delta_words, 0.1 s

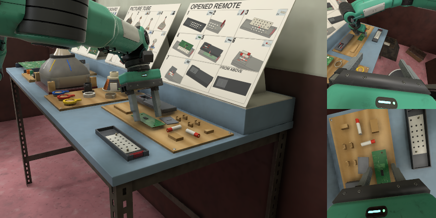R -43 263 781, 20 94 -29, -83 0 -56, 57. L -401 50 881, 59 58 -57, -71 4 -70, 110. Camera 292, 0 30 95, 100 0 0

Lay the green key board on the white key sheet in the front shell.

R down 7 tipaway 0 L right 0 tipaway 0
